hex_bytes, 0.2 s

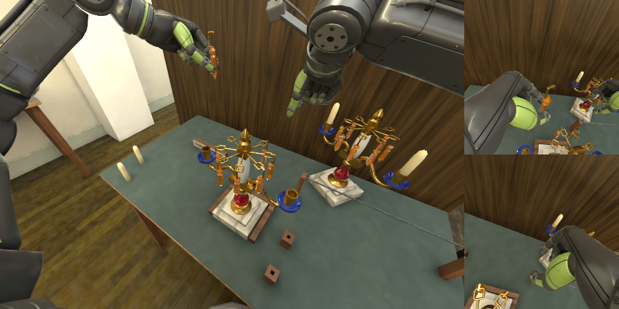R 154 201 390, -19 97 17, 67 0 75, 19, tips 15 23 124, 15 71 126, 6 43 74, -10 40 66, -22 39 59. L -44 117 432, 69 70 -19, -28 1 -96, 3, tips 15 -34 124, 16 -59 125, 7 -45 62, -10 -43 56, -22 -42 51. Base. Head 12 42. Camera 571, 0 67 74, 100 0 0

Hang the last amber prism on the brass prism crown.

7FD7FC7FD800800800CDE80080080080080080080080080080080080080080080078F7F587C761807895FFF800800800800800800800800800800800800800800800800800800800800
